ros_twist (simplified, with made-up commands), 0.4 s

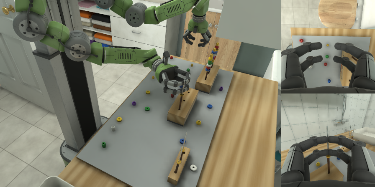R 573 -90 174, 83 -56 1, -56 -83 0, 0, tips 18 -7 130, 18 7 130, -18 6 130, -18 -7 131. L 499 334 149, 0 29 -96, 100 0 0, 26, tips 18 21 131, 18 -21 131, -18 -21 131, -18 21 131. Base. Camera 713 -689 649, -36 68 -64, 88 47 0

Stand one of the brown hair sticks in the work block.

right_twist: {linear: {x: 0.001, y: 0.001, z: -0.024}, angular: {x: 0.00, y: 0.00, z: 0.00}}
right_gripper: {position: 0.000}
right_thumb: {thumb_x: 0.000, thumb_y: 0.000, thumb_z: 0.000}
right_index: {index_x: 0.000, index_y: 0.000, index_z: 0.000}
right_middle: {middle_x: 0.000, middle_y: 0.000, middle_z: 0.000}
right_ring: {ring_x: 0.000, ring_y: 0.000, ring_z: 0.000}
left_twist: {linear: {x: 0.000, y: 0.000, z: 0.000}, angular: {x: 0.00, y: 0.00, z: 0.00}}
left_gripper: {position: 0.026}
left_thumb: {thumb_x: 0.000, thumb_y: 0.000, thumb_z: 0.000}
left_index: {index_x: 0.000, index_y: 0.000, index_z: 0.000}
left_middle: {middle_x: 0.000, middle_y: 0.000, middle_z: 0.000}
left_ring: {ring_x: 0.000, ring_y: 0.000, ring_z: 0.000}
cmd_vel: {linear: {x: 0.000, y: 0.000}, angular: {z: 0.000}}
